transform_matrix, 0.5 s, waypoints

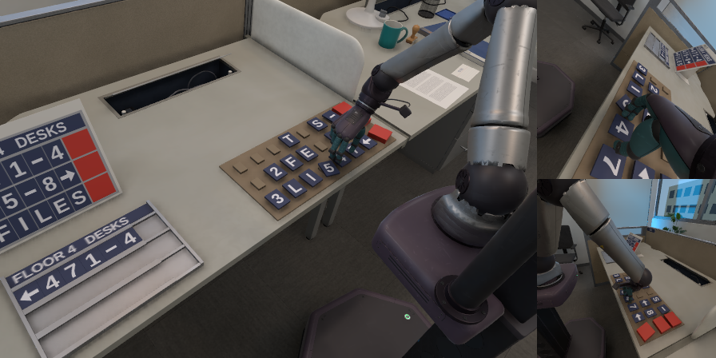R 444 -23 41, 0 -3 -100, -19 98 -3, 47, tips 15 16 125, 24 78 125, 7 78 125, -10 40 66, -22 39 59. Base. Camera -141 657 794, 56 -41 -72, -49 -86 10
matrix: -0.982 -0.187 0.005 0.444 -0.187 0.982 -0.033 -0.023 0.002 -0.034 -0.999 0.041; gripper: 0.047; thumb: 0.015 0.016 0.125; index: 0.024 0.078 0.125; middle: 0.007 0.078 0.125; ring: -0.010 0.040 0.066; little: -0.022 0.039 0.059
base: 0.000 0.000 0.000

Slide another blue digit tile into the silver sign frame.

matrix: -0.982 -0.188 0.004 0.443 -0.187 0.981 -0.047 -0.015 0.005 -0.047 -0.999 0.035; thumb: 0.016 0.016 0.125; little: -0.021 0.039 0.059
